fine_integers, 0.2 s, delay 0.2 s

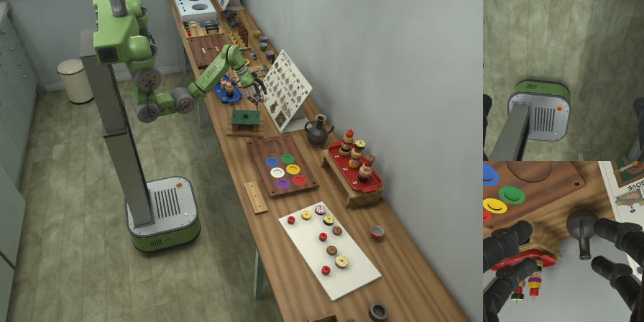R 590 -202 1120, 48 -31 -82, 54 84 0, 49, tips 18 -33 147, 18 33 147, -18 33 146, -18 -33 146. L 95 751 1007, 0 0 -100, 100 10 0, 126, tips 18 74 147, 18 -74 147, -18 -74 147, -18 74 147. Base. Camera 93 -1566 2141, 20 68 -71, 96 -28 0
59004,-20205,112039,7196,24406,-2321,4945,1801,-3269,14665,1842,3276,14676,-1842,3300,14638,-1842,-3286,14630,9531,75069,100745,21109,23253,-15,12610,1842,7399,14658,1842,-7404,14655,-1842,-7405,14655,-1842,7407,14654,0,0,0

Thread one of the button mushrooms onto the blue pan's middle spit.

58989,-20294,112039,7197,24413,-2308,4973,1801,-3324,14595,1842,3275,14605,-1842,3329,14641,-1842,-3347,14633,9531,74989,100826,21121,23264,10,12610,1842,7401,14657,1842,-7409,14653,-1842,-7409,14653,-1842,7409,14653,1113,-11186,28
